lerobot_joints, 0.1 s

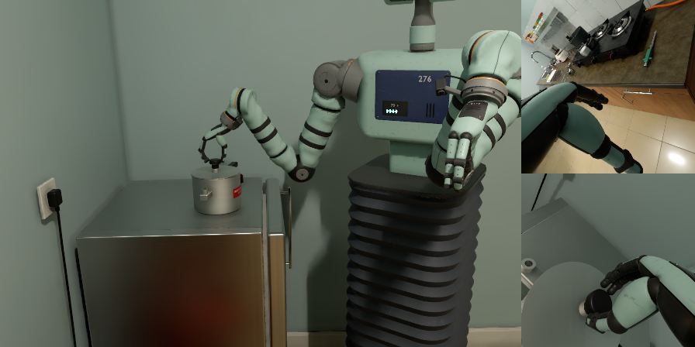R joints 1 17 54 136 62 -147 76, 227 -550 1009, 0 -1 -100, 41 -91 0, 37, tips 12 14 104, 20 64 105, 5 64 105. L joints 59 -10 30 108 43 -154 45, 529 224 1143, -1 0 -100, -100 0 1, 81, tips 13 10 103, 18 -89 104, 3 -90 105. Torso joints 325. Base. Camera 1266 374 1349, -78 -56 -27, -58 82 -3
{"right_j1.pos": 1.2, "right_j2.pos": 17.0, "right_j3.pos": 53.7, "right_j4.pos": 135.8, "right_j5.pos": 61.8, "right_j6.pos": -147.0, "right_j7.pos": 75.8, "right_grip.pos": 46, "right_thumb_x.pos": 12.4, "right_thumb_y.pos": 14.0, "right_thumb_z.pos": 104.4, "right_index_x.pos": 19.9, "right_index_y.pos": 64.1, "right_index_z.pos": 104.9, "right_middle_x.pos": 4.8, "right_middle_y.pos": 63.9, "right_middle_z.pos": 105.1, "left_j1.pos": 59.4, "left_j2.pos": -10.2, "left_j3.pos": 30.0, "left_j4.pos": 107.6, "left_j5.pos": 43.0, "left_j6.pos": -154.4, "left_j7.pos": 44.9, "left_grip.pos": 100, "left_thumb_x.pos": 12.8, "left_thumb_y.pos": 10.3, "left_thumb_z.pos": 103.3, "left_index_x.pos": 17.8, "left_index_y.pos": -89.0, "left_index_z.pos": 104.3, "left_middle_x.pos": 3.5, "left_middle_y.pos": -89.5, "left_middle_z.pos": 105.2, "t1.pos": 324.6, "forward.pos": 0.0, "left.pos": 0.0, "turn_left.pos": 0.0}

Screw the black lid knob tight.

{"right_j1.pos": -6.3, "right_j2.pos": 21.8, "right_j3.pos": 59.5, "right_j4.pos": 132.6, "right_j5.pos": 81.1, "right_j6.pos": -134.5, "right_j7.pos": 51.0, "right_grip.pos": 49, "right_thumb_x.pos": 12.3, "right_thumb_y.pos": 13.1, "right_thumb_z.pos": 104.4, "right_index_x.pos": 19.9, "right_index_y.pos": 65.1, "right_index_z.pos": 105.0, "right_middle_x.pos": 4.8, "right_middle_y.pos": 64.8, "right_middle_z.pos": 105.0, "left_j1.pos": 59.3, "left_j2.pos": -10.1, "left_j3.pos": 29.9, "left_j4.pos": 107.5, "left_j5.pos": 43.0, "left_j6.pos": -154.2, "left_j7.pos": 44.9, "left_grip.pos": 100, "left_thumb_x.pos": 12.8, "left_thumb_y.pos": 10.3, "left_thumb_z.pos": 103.3, "left_index_x.pos": 17.8, "left_index_y.pos": -89.0, "left_index_z.pos": 104.3, "left_middle_x.pos": 3.5, "left_middle_y.pos": -89.5, "left_middle_z.pos": 105.2, "t1.pos": 324.5, "forward.pos": 0.0, "left.pos": 0.0, "turn_left.pos": 0.0}
